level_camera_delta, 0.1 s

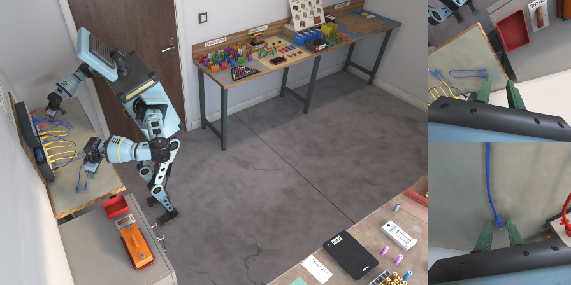R -1206 1413 1800, -45 89 4, -8 1 -100, 30. L -630 1199 1068, -26 97 3, -11 0 -99, 30. Base. Camera 1432, -1 68 73, 100 2 0

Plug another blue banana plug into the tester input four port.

R500505500 L500500500 B500500500
